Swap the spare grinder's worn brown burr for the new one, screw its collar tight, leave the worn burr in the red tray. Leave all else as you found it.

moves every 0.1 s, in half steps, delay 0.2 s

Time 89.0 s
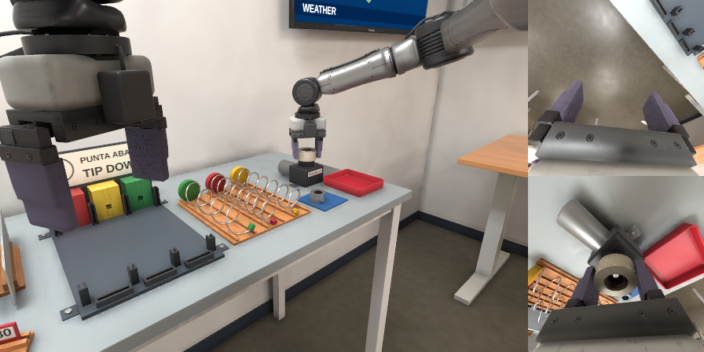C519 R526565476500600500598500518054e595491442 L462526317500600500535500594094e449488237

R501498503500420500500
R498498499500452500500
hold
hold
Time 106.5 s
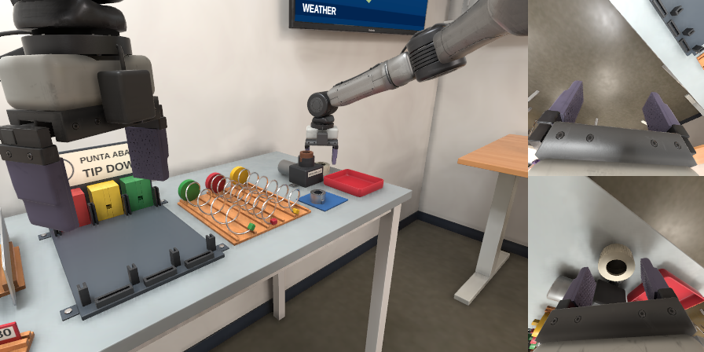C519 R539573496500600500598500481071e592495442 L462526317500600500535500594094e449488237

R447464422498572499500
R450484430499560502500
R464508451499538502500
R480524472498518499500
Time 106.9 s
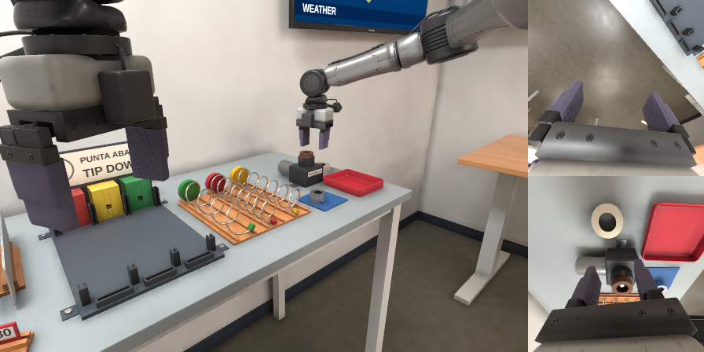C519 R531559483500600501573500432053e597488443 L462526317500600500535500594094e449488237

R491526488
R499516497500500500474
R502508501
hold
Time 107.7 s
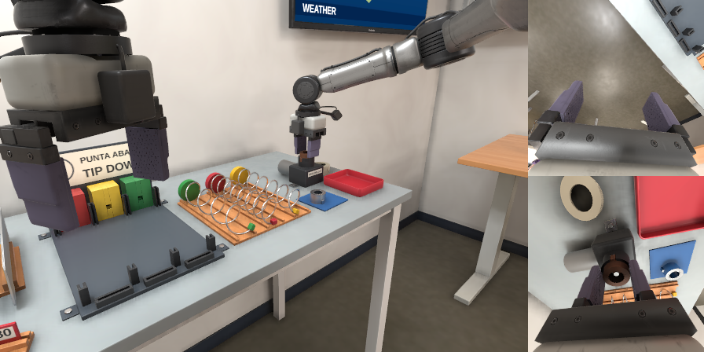C519 R526563476500600500560500420038e595491442 L462526317500600500535500594094e449488237

hold
R498488499
R500474500
R504454499499498502500
R515442495499494502500
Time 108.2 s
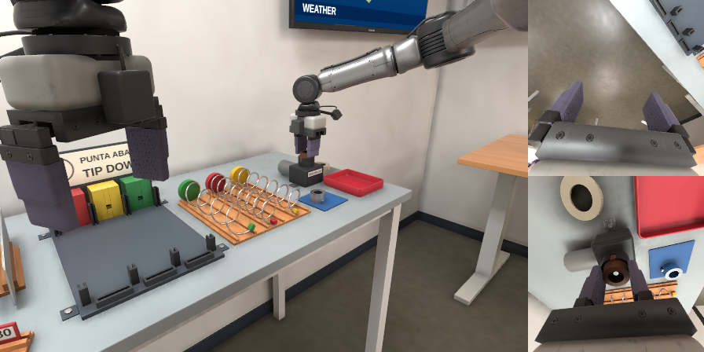C519 R526562476500600501560500420038e596491442 L462526317500600500535500594094e449488237

R546446484500486500500
R579462475498478499500
R603484466498472499500
R608506464500470500500
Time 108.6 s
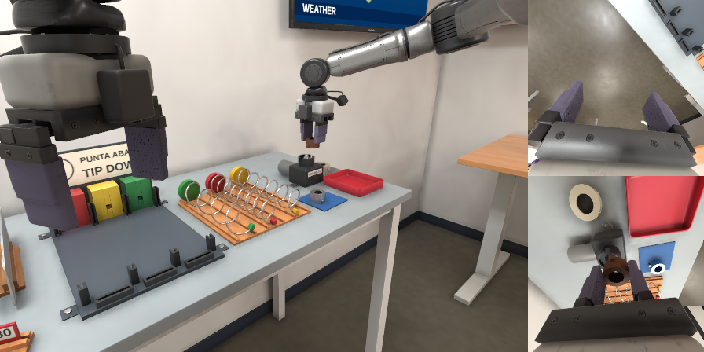C519 R532552474499600501566501425038e602483442 L462526317500600500535500594094e449488237

R590540468500470500500
R568570475498472499500
R541584485498476499500
R522580493500480500500
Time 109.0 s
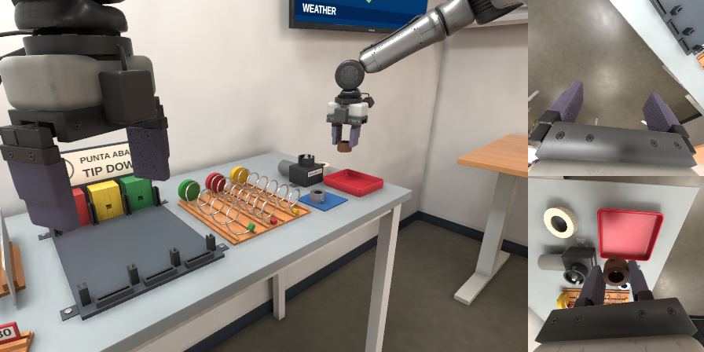C519 R552556467499600500581501441038e616468439 L462526317500600500535500594094e449488237

R507558498501488498500
R502536501501494498500
R502516501
R502506501
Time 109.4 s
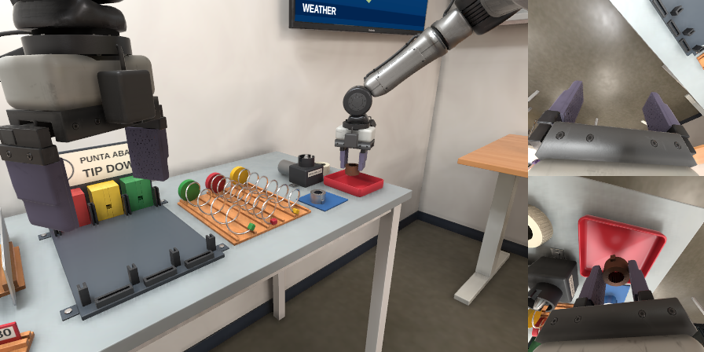C519 R557571465500600500587500451038e614472440 L462526317500600500535500594094e449488237

hold
hold
R498518499
R500536500
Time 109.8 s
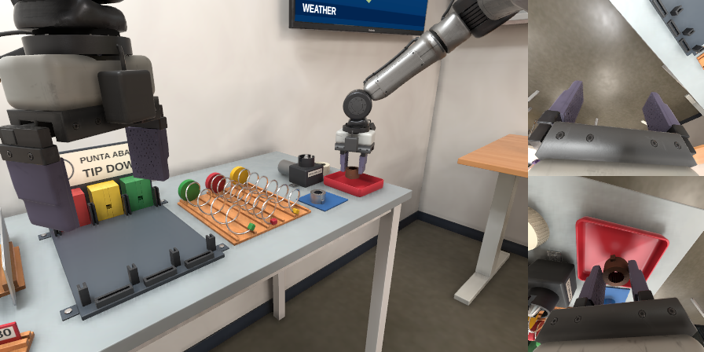C519 R557573465500600500588500452038e613473440 L462526317500600500535500594094e449488237

R500536500
R500522500502500501517
hold
hold
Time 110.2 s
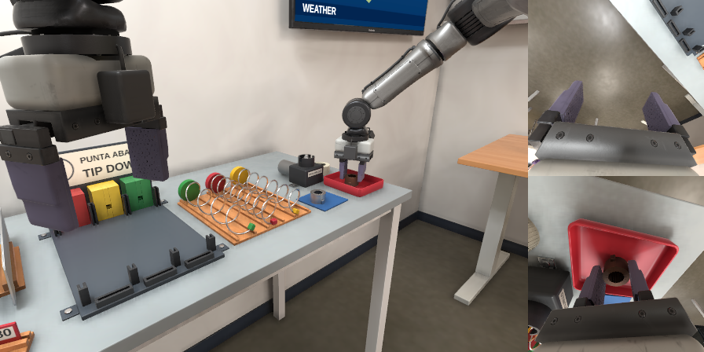C519 R557579465500600500588500452038e612477440 L462526317500600500535500594094e449488237

R500502500
hold
hold
hold
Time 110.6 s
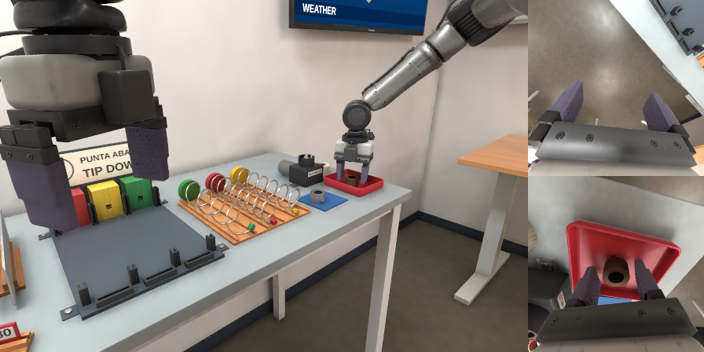C519 R557579465500600500588500452055e611478440 L462526317500600500535500594094e449488237

hold
R496476499500494500500
R490452492500482500500
R466448469500458500500
R438460442500436500500
R415480422498420499500
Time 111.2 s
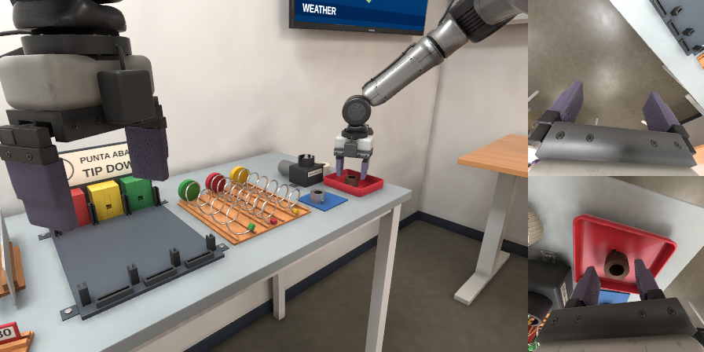C519 R556575465500600501590500457055e613475440 L462526317500600500535500594094e449488237

R406494416500414500500
R413504421500422500500
R428510434500436500500e456550506
R452518456500460500500e463534504
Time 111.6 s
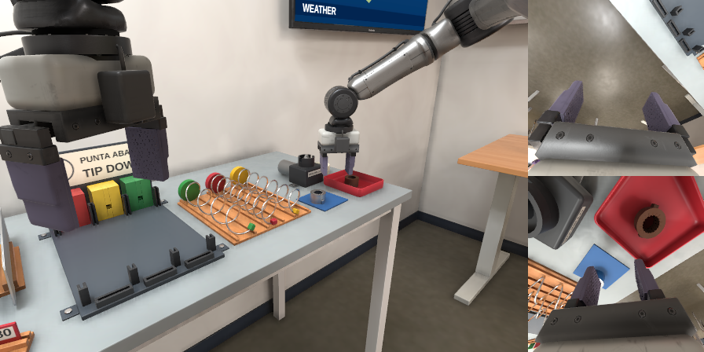C519 R540569450500600500599500510055e609480441 L462526317500600500535500594094e449488237

R474520476500480500500
R493514491
R499506497
hold
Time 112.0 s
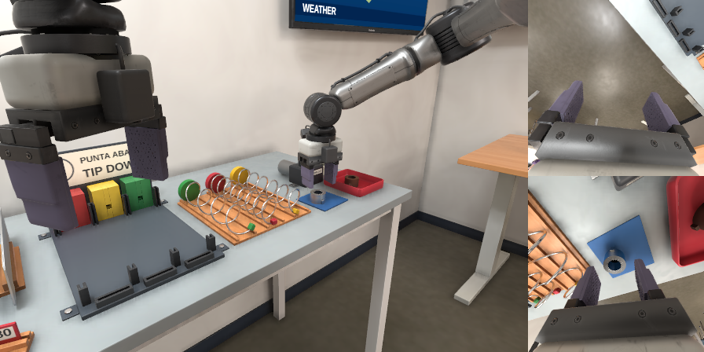C519 R529572440500600501591500542055e601488442 L462526317500600500535500594094e449488237

hold
R500518500499502502500
R501534498499504502473
R501532498
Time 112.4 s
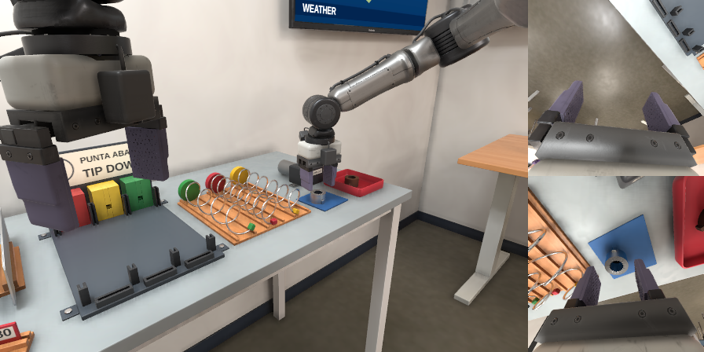C519 R528573439500600500591500542055e600489442 L462526317500600500535500594094e449488237

R500520500
hold
hold
hold
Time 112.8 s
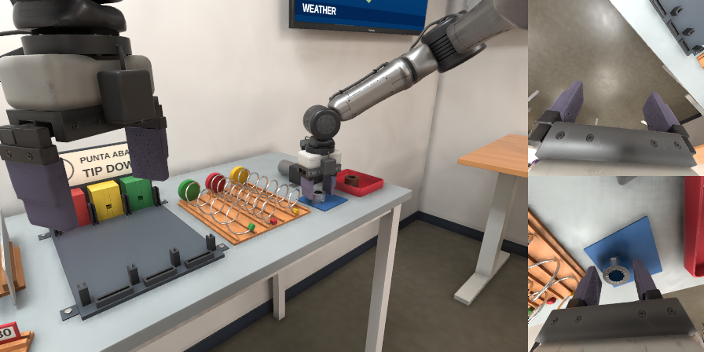C519 R528579439499600500591501541047e599491442 L462526317500600500535500594094e449488237

hold
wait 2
R500478500500504500500
R499452504500516500500
R498424518500544500500
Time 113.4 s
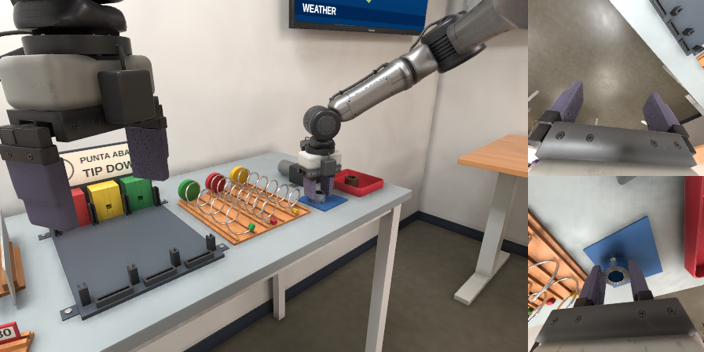C519 R529579439499600500591501541038e599492442 L462526317500600500535500594094e449488237

R498410535498572499500
R495420562498588499500
R493442587500594500500
R491466605500596500500
